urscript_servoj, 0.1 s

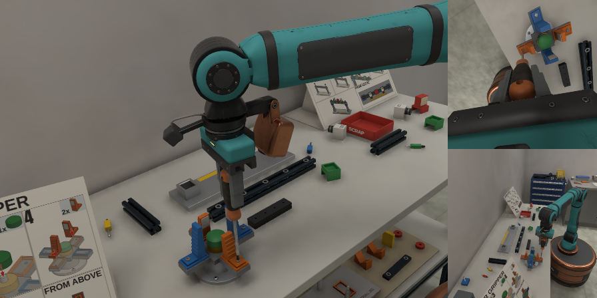R joints -63 10 82 0 88 162, 380 623 217, 0 0 -100, 99 -16 0, 31. Camera -116 944 620, 75 -47 -47, -57 -81 -9
servoj([-1.0975, 0.1738, 1.4318, 0.0002, 1.5337, 2.8246])
rq_move(182)

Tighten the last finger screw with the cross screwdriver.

servoj([-1.0974, 0.1735, 1.4222, 0.0003, 1.5452, 2.5277])
rq_move(204)
